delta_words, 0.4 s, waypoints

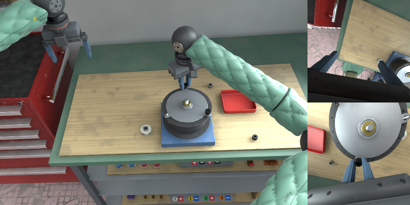R 55 768 709, 0 100 0, -88 0 -47, 18. L -334 607 721, 0 100 0, 99 0 10, 110. Camera 930, -6 77 63, 100 8 0

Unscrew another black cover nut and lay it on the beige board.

R right 5 up 17 near 2 cw 15 close 18 L right 0 tipaway 0
